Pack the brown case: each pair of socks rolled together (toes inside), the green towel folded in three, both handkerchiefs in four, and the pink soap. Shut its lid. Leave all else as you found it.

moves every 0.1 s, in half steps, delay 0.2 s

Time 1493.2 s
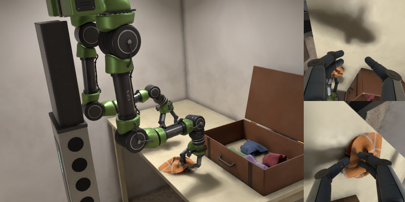C518 R526694579458586527427450547014t500483645i512514647m488514647e468625521 L511674651512597477580504560050t500534646i512467647m488467647e411625617

R506504497t500504501i500495500m500495500
R506504497t500504501i500495500m500494500
R504504498t500505500i500495500m500494500
R504504498t500506500i500495500m500494500
R502504498t500506500i500494500m500494500
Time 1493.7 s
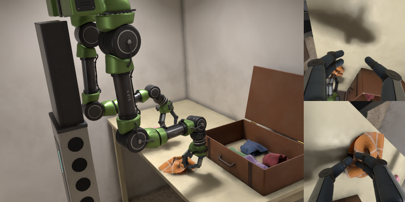C518 R527695579458586527427450547001t500489646i512507647m488507647e469625522 L511674651512597477580504560050t500534646i512467647m488467647e411625617

Rt500506500i500494500
Rt500507499
Rt500507497i500495498m500493497
Rt500514493i500489494m500487494
Rt500520489i500484491m500483491
Rt500520489i500483492m500483491
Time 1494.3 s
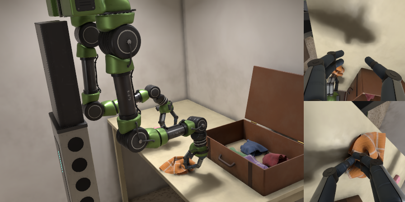C518 R528696578458586527427450547000t500493647i512504648m488504648e469625522 L511674651512597477580504560050t500534646i512467647m488467647e411625617

Ri500484492
hold
R498490500500502500500 L494498503496494500500
R496474504500506502500 L485498513490482501500
R493458507500510502500 L476496522484472505500
R491450509502512502500 L472496526480466504500
R491448509502512502500 L472496528480464504500
